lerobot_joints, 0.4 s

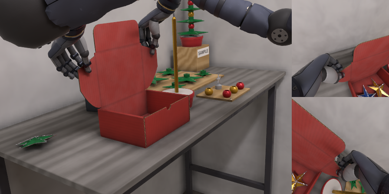R joints 46 12 -21 79 18 -82 13, 687 -170 1000, 0 0 -100, 99 10 0, 0, tips 16 40 124, 21 53 125, 4 52 125, -13 51 122, -27 50 109. L joints 63 38 -69 88 52 -48 67, 659 105 999, 5 -50 -87, -100 -9 -1, 0, tips 15 -41 124, 20 -54 125, 3 -53 125, -12 -52 122, -28 -51 109. Torso joints 774. Base. Camera -12 593 1148, 66 -69 -28, -73 -68 -6
{"right_j1.pos": 46.2, "right_j2.pos": 11.7, "right_j3.pos": -21.2, "right_j4.pos": 78.6, "right_j5.pos": 17.6, "right_j6.pos": -82.4, "right_j7.pos": 12.9, "right_grip.pos": 0, "right_thumb_x.pos": 15.6, "right_thumb_y.pos": 40.2, "right_thumb_z.pos": 123.9, "right_index_x.pos": 20.8, "right_index_y.pos": 53.4, "right_index_z.pos": 125.1, "right_middle_x.pos": 3.5, "right_middle_y.pos": 52.4, "right_middle_z.pos": 124.5, "right_ring_x.pos": -12.5, "right_ring_y.pos": 50.7, "right_ring_z.pos": 122.3, "right_little_x.pos": -27.3, "right_little_y.pos": 50.1, "right_little_z.pos": 109.4, "left_j1.pos": 62.7, "left_j2.pos": 38.2, "left_j3.pos": -69.4, "left_j4.pos": 88.1, "left_j5.pos": 51.8, "left_j6.pos": -48.0, "left_j7.pos": 67.2, "left_grip.pos": 0, "left_thumb_x.pos": 15.5, "left_thumb_y.pos": -41.2, "left_thumb_z.pos": 124.3, "left_index_x.pos": 20.5, "left_index_y.pos": -54.3, "left_index_z.pos": 124.9, "left_middle_x.pos": 3.3, "left_middle_y.pos": -53.1, "left_middle_z.pos": 125.2, "left_ring_x.pos": -12.5, "left_ring_y.pos": -51.5, "left_ring_z.pos": 121.8, "left_little_x.pos": -27.9, "left_little_y.pos": -50.6, "left_little_z.pos": 109.5, "t1.pos": 774.4, "forward.pos": 0.0, "left.pos": 0.0, "turn_left.pos": 0.0}

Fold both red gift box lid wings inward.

{"right_j1.pos": 45.8, "right_j2.pos": 12.4, "right_j3.pos": -24.9, "right_j4.pos": 82.0, "right_j5.pos": 12.1, "right_j6.pos": -86.6, "right_j7.pos": 27.4, "right_grip.pos": 0, "right_thumb_x.pos": 17.5, "right_thumb_y.pos": 60.9, "right_thumb_z.pos": 115.9, "right_index_x.pos": 20.1, "right_index_y.pos": 42.9, "right_index_z.pos": 120.4, "right_middle_x.pos": 4.0, "right_middle_y.pos": 47.9, "right_middle_z.pos": 122.2, "right_ring_x.pos": -11.9, "right_ring_y.pos": 47.1, "right_ring_z.pos": 120.8, "right_little_x.pos": -27.2, "right_little_y.pos": 50.1, "right_little_z.pos": 109.4, "left_j1.pos": 61.3, "left_j2.pos": 37.7, "left_j3.pos": -69.5, "left_j4.pos": 94.6, "left_j5.pos": 38.3, "left_j6.pos": -57.0, "left_j7.pos": 86.6, "left_grip.pos": 0, "left_thumb_x.pos": 17.4, "left_thumb_y.pos": -63.5, "left_thumb_z.pos": 114.7, "left_index_x.pos": 20.0, "left_index_y.pos": -43.9, "left_index_z.pos": 120.4, "left_middle_x.pos": 4.4, "left_middle_y.pos": -46.1, "left_middle_z.pos": 122.2, "left_ring_x.pos": -11.8, "left_ring_y.pos": -48.5, "left_ring_z.pos": 120.3, "left_little_x.pos": -27.8, "left_little_y.pos": -50.6, "left_little_z.pos": 109.5, "t1.pos": 774.0, "forward.pos": -0.2, "left.pos": 0.0, "turn_left.pos": 0.0}
